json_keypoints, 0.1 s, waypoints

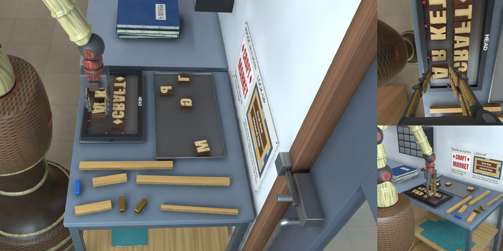R 398 -45 82, 0 0 -100, 100 3 0, 49. Base. Camera 573 -1047 1197, 10 63 -77, 99 -5 9
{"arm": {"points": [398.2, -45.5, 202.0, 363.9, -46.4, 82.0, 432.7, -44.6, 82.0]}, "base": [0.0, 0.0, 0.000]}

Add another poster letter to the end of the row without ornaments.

{"arm": {"points": [398.1, -42.3, 172.5, 368.3, -42.9, 52.4, 428.4, -41.7, 52.6]}, "base": [0.2, 0.3, 0.000]}
